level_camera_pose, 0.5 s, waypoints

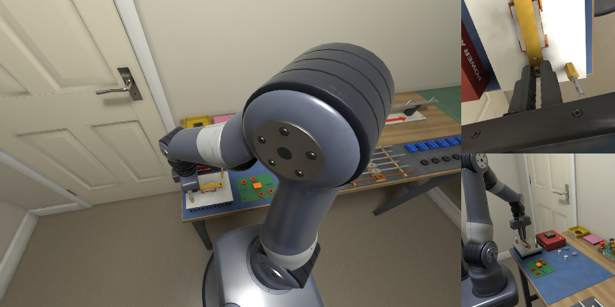R -124 553 277, 1 100 0, 28 0 -96, 9. Base. Camera 624, 0 80 60, 100 0 0
R469638319501600500528500404009 B500500500

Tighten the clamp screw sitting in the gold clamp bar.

R469638319501600500527500404024
